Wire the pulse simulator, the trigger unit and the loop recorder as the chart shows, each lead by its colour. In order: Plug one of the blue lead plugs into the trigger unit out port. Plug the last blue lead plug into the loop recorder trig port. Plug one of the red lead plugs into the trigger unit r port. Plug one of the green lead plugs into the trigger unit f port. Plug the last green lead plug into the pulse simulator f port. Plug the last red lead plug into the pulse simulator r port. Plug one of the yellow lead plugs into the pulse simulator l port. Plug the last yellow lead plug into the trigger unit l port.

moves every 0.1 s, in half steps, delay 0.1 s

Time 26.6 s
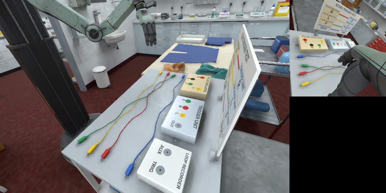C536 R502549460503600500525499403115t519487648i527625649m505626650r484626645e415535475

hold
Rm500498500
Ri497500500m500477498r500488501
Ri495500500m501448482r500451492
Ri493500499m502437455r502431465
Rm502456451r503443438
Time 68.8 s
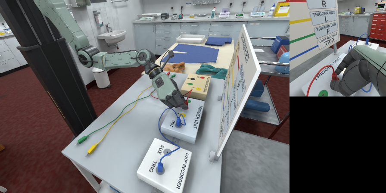C536 R532593357564577491491496401012t520535649i520578650m508554579r486549572e416556427

R486474502i500499500m500498506r500500505
R469450504m500499505r500500503
R449436502499496506500r500500502
R436434496496494516500m500500503
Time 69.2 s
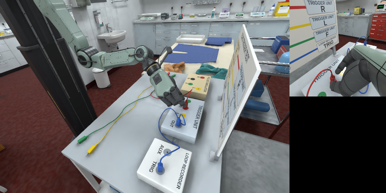C536 R528585358563577491491496400011t520534649i521578650m508551586r486548579e412558428

R433454490493490523500m500501502
R435480486490486529500m500501502
R439496485488486533500
R444502483488486533500m500501501
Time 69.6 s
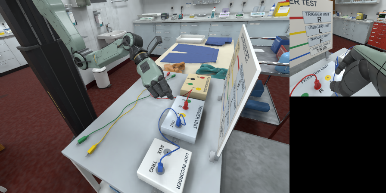C536 R513577356549587491501489401012t520534649i521578650m508552589r486548579e407560428

R444504483490486533500
R444506483490486533500
R445506485488486533500
R445506485488486533500
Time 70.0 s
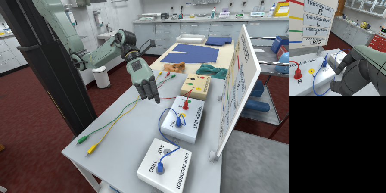C536 R499579352528595487515483403012t520534649i521578650m508552589r486548579e404561428

R443504485488486533500
R443504485490486533500
R445508485490486533500
R446508483488486533500
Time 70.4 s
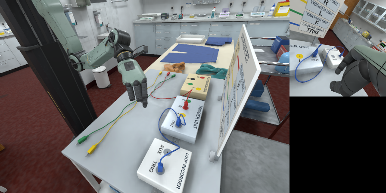C536 R486580349505598481530480407012t520534649i521578650m508552589r486548579e401562428

R445506485488486531500
R445506487488486533500
R443508487490488533500
R443508485490488533500
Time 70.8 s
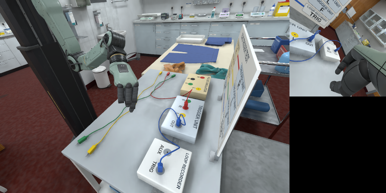C536 R473581345484594471545481413012t520534649i521578650m508552589r486548579e397563430

R443510485488486533500
R443510485488486533500
R443508485488486531500
R443508487488486531500
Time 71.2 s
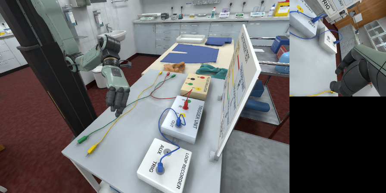C536 R459583341466585461558487420012t520534649i521578650m508552589r486548579e391565433

R441512487488486533500
R439516485490486533500
R431526484490488531500
R427534483491488527500
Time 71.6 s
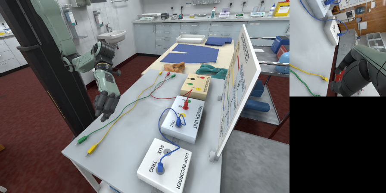C536 R445585337451572450569496427012t520534649i521578650m508552589r486548579e383566437

R435542484494492515500
R451540488
R474526495
hold
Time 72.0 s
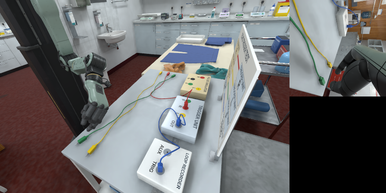C536 R433593334447565445572500431012t520534649i521578650m508552589r486548579e378567442

hold
R500500500
R498502498
R493514491498500502500
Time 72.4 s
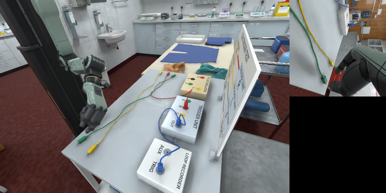C536 R432594334447565445572500431012t520534649i521578650m508552589r486548579e377567442

R490528487
R488538484
R486538482
R488534486
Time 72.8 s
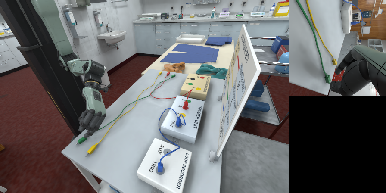C536 R430600331447564445572500431012t520534649i521578650m508552589r486548579e377567442

R491526491
R495514495
R498504498
hold
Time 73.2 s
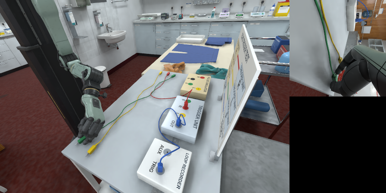C536 R428605329447564445572500431012t520534649i520578650m508552589r486548579e376567443

hold
Rt500503500i501496500
Rt500505500i501495500
Ri501495500
Rt500504500i501493500
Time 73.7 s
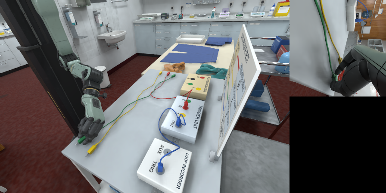C536 R428605329447564444572500431008t520538649i521576651m508552589r486548579e377567443

Rt500504500i501493500
Rt500504500i501492499
Rt499504500i501491499
R498504502t500504499i501491498
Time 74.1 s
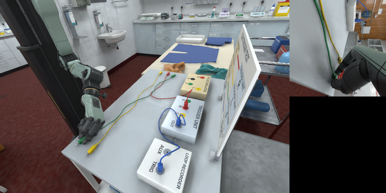C536 R429604329447564444572499431002t520541649i521572651m508552590r486548579e376567443

Rt501515495i503482493m500500497r500500497
Rt503525490i505473488m500499496r500500496
Rt504527489i506471487m500500496
Ri505470487m500500496r500500497
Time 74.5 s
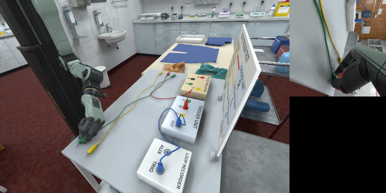C536 R428604329447564444572499431000t519543648i523570651m508552586r486549576e376567443

Rm500500496r500500497
Rm500500496r500500497
Rm500500496r500501497
Rm500500496r500501497
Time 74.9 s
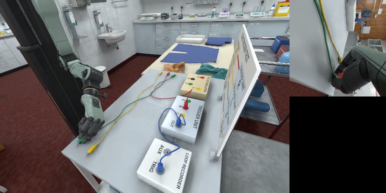C536 R428604329447564444572499431000t519543648i522570651m508552581r486549573e376567443

R502490502502502496500
R504464502501506490500m500501497r500501497
R508434501500512482500t504523491i504473489
R512414503501516476500t503516495i502481493m500501498r500501498
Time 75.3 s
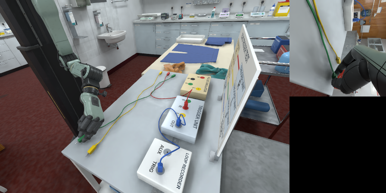C536 R429599329449567446570496429000t519543648i522569651m508553577r486550569e377567442

R521412507501520472500t503513496i502484494m500501498r500502498
R537428514501520472500t504516495i503481493m500501499
R552446518501520472500t504519493i504479492r500501500
R562462523502522470500t504522492i504476491
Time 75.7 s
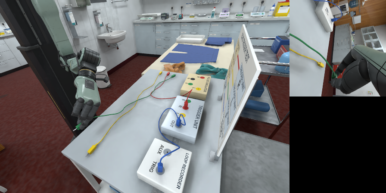C536 R435583332457577453557483420000t520542648i522569651m508554575r486552567e382566438

R571474529502522470500t504525490i504474489
R577484531502520470500t504527489i504471487
R581488532502520470500
R581488534501520472500
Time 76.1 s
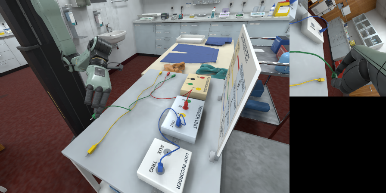C536 R452578339470586460538472412000t520543648i522569651m508554575r486552567e390565434

R581488534501520472500
R581488534502520470500
R579490534502518470500
R579490534502518470500
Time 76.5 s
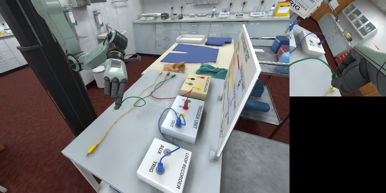C536 R470575346484592464517467407000t520543648i521569651m508554575r486552567e400563432

R579488534502520470500
R579488534502520470500
R581490534502520470500
R581490534502520470500
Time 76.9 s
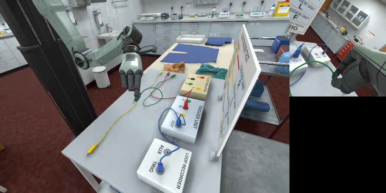C536 R488573354500594466494466406000t520543648i521569651m508554575r486552567e412559431

R579490534502518470500
R579490534502518470500
R578490536502520470500
R580490536502520468500
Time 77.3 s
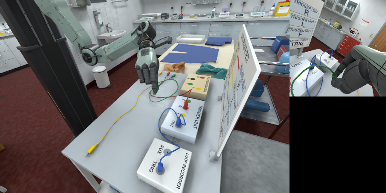C536 R507571361516592465473470408000t520543648i521569651m508554575r486552567e424553432

R579492534502518468500
R579494534502518470500
R575502531502520470500
R568516524502520470500
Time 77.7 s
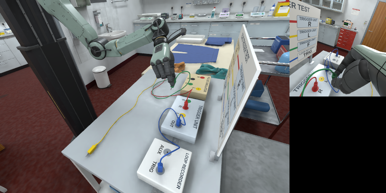C536 R525570369531587462453479414000t520543648i521569651m508554575r486552567e437545434

R555538511502518470500
R541564495503516472500
R528572487503514476500
R516562488502510482500
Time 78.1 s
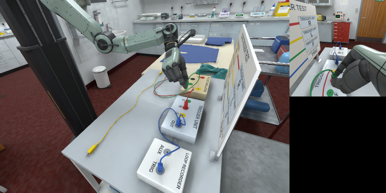C536 R537580370543580458438492422000t520543648i521569651m508554575r486552567e444539433

R509540493501506488500
Rt506527489
hold
R498500498t506524491i505474489
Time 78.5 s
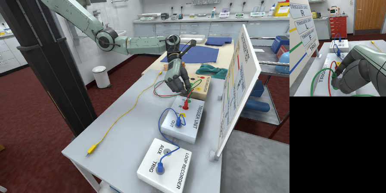C536 R539587369547576456435497424000t520543648i521569651m508554575r486552567e445538433

R498500498t504517494i503482493r500500499
Rt503512496i502486495
hold
hold
